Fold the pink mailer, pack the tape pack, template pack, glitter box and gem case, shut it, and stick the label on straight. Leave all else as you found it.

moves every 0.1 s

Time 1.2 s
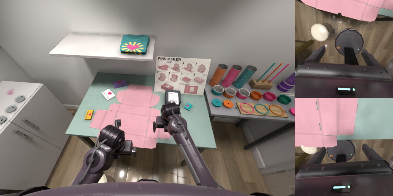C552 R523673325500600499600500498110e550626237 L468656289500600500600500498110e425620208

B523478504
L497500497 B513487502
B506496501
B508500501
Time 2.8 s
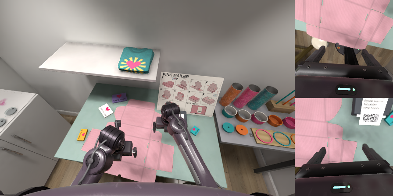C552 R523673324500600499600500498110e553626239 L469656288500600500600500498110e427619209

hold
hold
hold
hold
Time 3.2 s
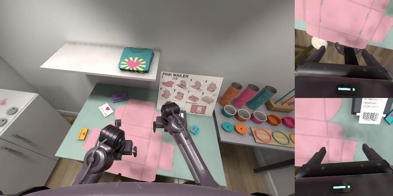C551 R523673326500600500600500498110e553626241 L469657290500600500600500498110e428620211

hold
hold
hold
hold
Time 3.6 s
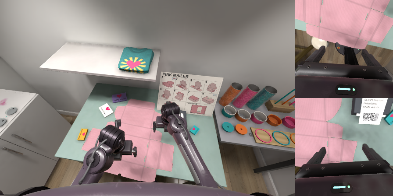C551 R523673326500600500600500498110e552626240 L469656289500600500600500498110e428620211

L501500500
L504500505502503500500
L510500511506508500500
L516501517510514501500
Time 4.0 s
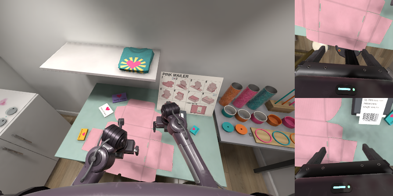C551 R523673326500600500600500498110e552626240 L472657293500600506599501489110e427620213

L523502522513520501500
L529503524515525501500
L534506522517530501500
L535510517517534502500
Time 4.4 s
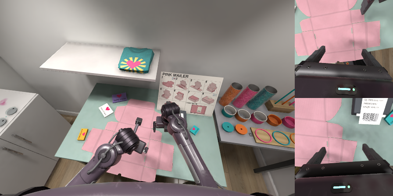C551 R523673326500600500600500498110e552626240 L485659303504596528587510452110e417621226

L532517510515536503500
L525525502512538504500
L512533493507538505500e471482538
L497540485503537506500e471478536
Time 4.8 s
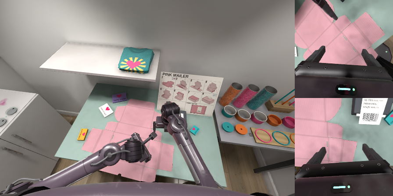C551 R523673325500600500600500498110e552626240 L493671303516592536547525415110e404615245

L479545480499534508500e471474532
L462546478495529509500e473471528
L449542478491524510500e475470524
L441536479489519510500e478471519
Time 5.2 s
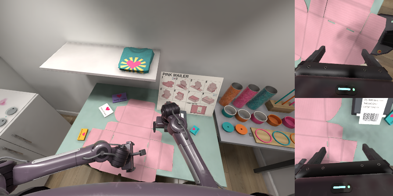C551 R524673325500600500600500498110e553626240 L475690294515597521505521402110e392603258

L440528480489514509500e481473514
L444520482490510508500e485476510
L453513485491506507500e489482507
L467508489494504505500e494488505
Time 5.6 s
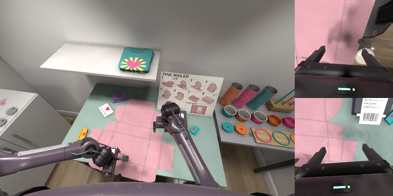C551 R524673325500600500600500498110e553626240 L452699288506600506490506401110e384592262

L482504494496502503500e497494503
L493501498e500498502
hold
L501499499
hold
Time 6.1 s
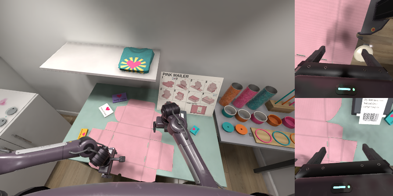C551 R524673325500600500600500498110e553626240 L449699287505600503489503401110e383590262

hold
hold
L502499498
hold
L502499498
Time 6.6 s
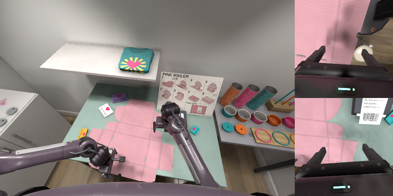C551 R524673325500600500600500498110e553626240 L449699286505600503489504401110e383590262

hold
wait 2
R500499500501499500500
R494499506503496500500
R484499516507491499500
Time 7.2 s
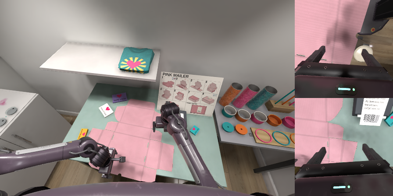C551 R522673327500600502600500501110e553626241 L449699286505600503489504401110e383590262

R471498525511485499500
R458497531515480499500
R446497531518474500500e504494530
R437499526519469501500e505492534
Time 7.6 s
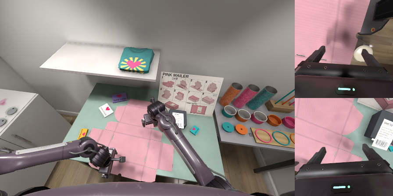C551 R505672340499597523595494530110e554624251 L449699286505600503489504401110e383590262

R433504516516465502500e505489536
R436511503513463502500e505486538 L501499499
R447519490508462502500e506484537
R465527479501464501500e506482536
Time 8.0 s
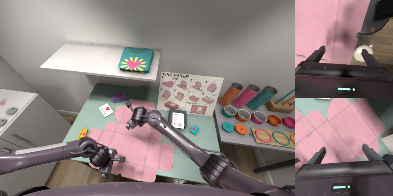C551 R478677342480592535567486573110e557618267 L449699286505600503489504401110e384590262

R486532472496468499500e506480534
R506534471492473496500e506480530
R521531474490479494500e505481526
R529525479490485494500e504482522
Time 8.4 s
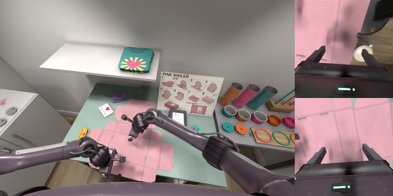C551 R477691331475595517531492595110e560610280 L449699286505600503489504401110e383590262

R529517484491490495500e503485516
R522510489493494496500e500490511
R512505494496498497500e498495506
R504501498
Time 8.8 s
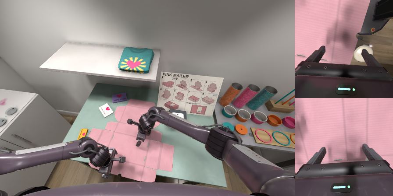C551 R486697327480598505521500598110e561606284 L449699286505600503489503401110e383590262

hold
hold
R501499499
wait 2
R502498498
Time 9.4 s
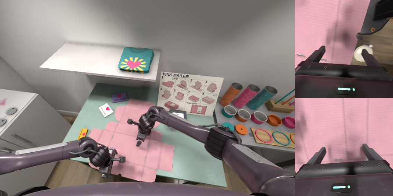C551 R486697327480598504522500598110e561606285 L449699286505600503489504401110e383590262

hold
hold
hold
R501507499
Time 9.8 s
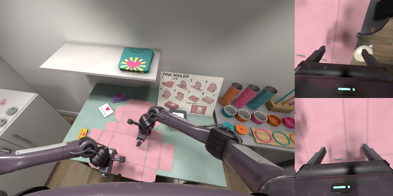C551 R487697327480598504522500598110e562606284 L449699286505600503489504401110e383590262

R501514499
R501519499
R501520499 L501499500
R501516498
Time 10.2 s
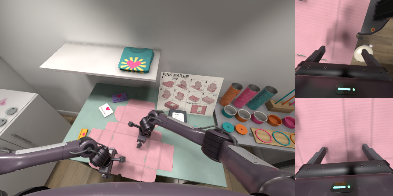C551 R487706326480598504522500598110e558607283 L449699286505600503489504401110e383590262

R501511499 L501498499
R500508499
R501508499
hold
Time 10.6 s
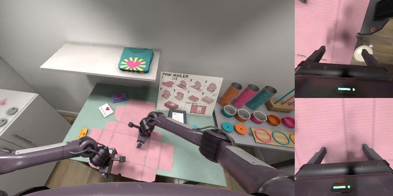C551 R486708328480598505522500598110e556607284 L449699287505600503489504401110e383590263

hold
hold
L500500501
R501509499 L500501500
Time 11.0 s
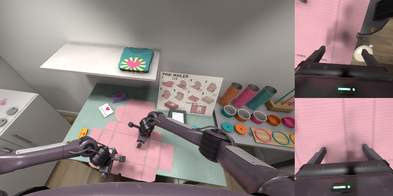C551 R486708328480598504522500598110e556607284 L449699287505600503489504401110e383590263

R501511499 L500506501500500501500
R501514499 L500513501500500503500
L500517502501500503500
L500517502501500502500
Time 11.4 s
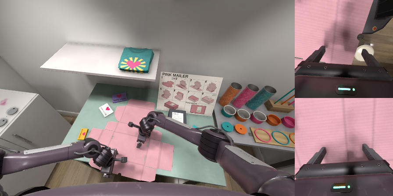C551 R486708329480598504522500598110e555607285 L449705288501600504489504401110e386593265

L499514502
L500510502
L500505505
L502501510
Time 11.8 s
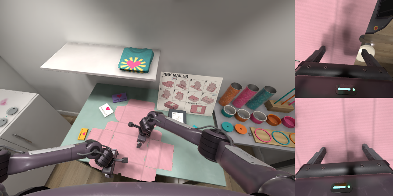C551 R486708329480598504522500598110e555607286 L449708289501600504489505401110e387596266

L502500514
L503500513499500500500
hold
R501515498 L502501508
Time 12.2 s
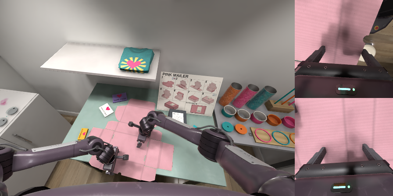C551 R487708329480598504522500598110e555607286 L449708292500600504488504401110e389596267

R500501501500500500500 L500500500500500500500
hold
hold
hold
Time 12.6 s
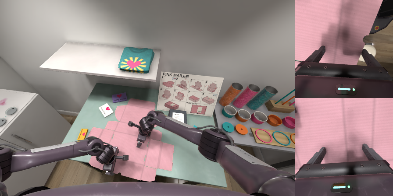C551 R487707328481598504522500597110e555607284 L450708291500600504488504401110e389596265

hold
R501503497
R501506497
R501509497
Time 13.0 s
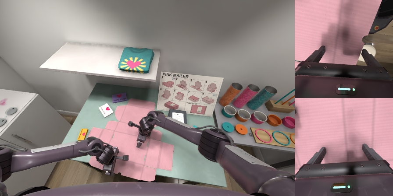C551 R486707329480598505522500597110e555607284 L449708291500600504488504401110e389596265

R501511497 L501500500
L501501504
L502502508
L501502507
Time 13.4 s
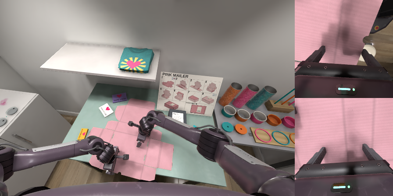C551 R486708330481598505522500597110e554607285 L449708292500600504488504401110e389596267

R501512496
L501501506
hold
L501501505500500499500
R501513496 L501501505499500496500
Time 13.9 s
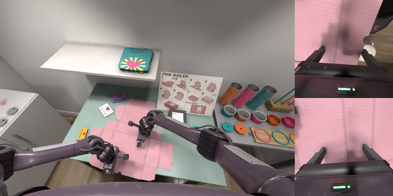C551 R486708330481598505522500597110e554607286 L449708293501600503488503401110e389596267

R501514496 L501500505499500493500
L501500505499500491500
L501499506499501490500
L502498506499502486500
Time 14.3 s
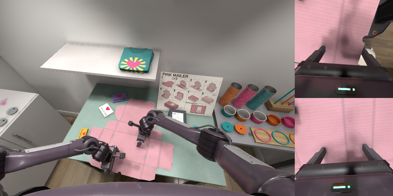C551 R486708330481598505522500597110e553607286 L449708293513599501488503401110e386594265

L503497506499504484500
L505494505504508488500
L506490505511510494500
L505484506513505499500
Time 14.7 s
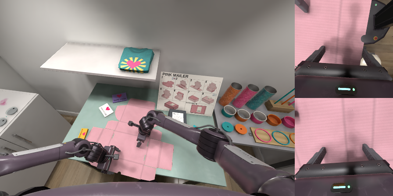C551 R486708330481598505523500597110e554607285 L451706292529596504478511403110e382590261

L503478508511500501500
L504477513505498503500
L504480516498498505500
L505485518495499505500
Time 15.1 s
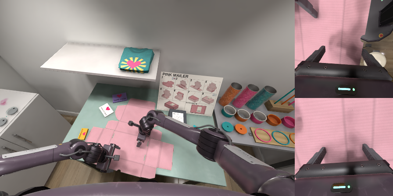C551 R486708330481598505523500597110e554607286 L452698295524597510477515404110e380586261

L505490518496499503500
L505493517498499502500
L505493519498499502500
L506492524499499502500
